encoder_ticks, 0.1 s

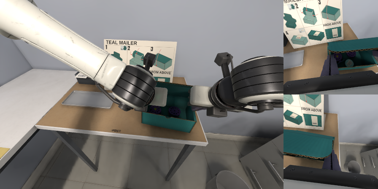R joints 136 35 -126 130 -101 62 97, 462 -145 127, 55 -1 -83, -3 -100 0, 2. L joints 129 17 -118 126 -110 67 113, 469 46 130, 66 -2 -75, -2 -100 1, 2. Torso joints 312. Head 10 41. Camera 153 14 437, 74 13 -66, 17 -99 0
3595,2442,616,3531,896,2758,3149,2,3521,2240,708,3477,799,2814,3331,2,312,2158,2519

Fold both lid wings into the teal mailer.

3583,2444,612,3547,842,2735,3151,0,3523,2214,706,3516,775,2864,3427,0,312,2159,2519
